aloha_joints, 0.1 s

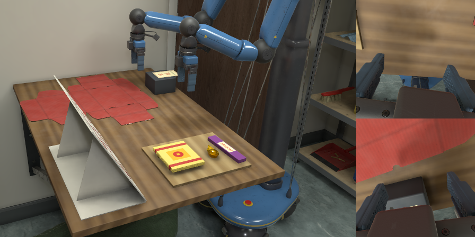R joints 3 20 81 0 -101 -3, 558 -239 119, 0 0 -100, 0 -100 0, 94. L joints -10 8 105 0 -114 10, 470 146 162, 0 0 -100, 0 -100 0, 94. Torso joints 780. Base. Camera 1061 1499 738, -35 -83 -44, -93 36 5
[-0.176, 0.148, 1.839, 0.000, -1.987, 0.177, 1.00, 0.048, 0.351, 1.419, 0.000, -1.771, -0.048, 1.00, 0.780, 0.000, 0.000, 0.000]

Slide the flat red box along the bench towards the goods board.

[-0.177, 0.148, 1.838, 0.000, -1.987, 0.177, 1.00, 0.048, 0.351, 1.419, 0.000, -1.770, -0.048, 1.00, 0.780, 0.004, -0.008, 0.008]
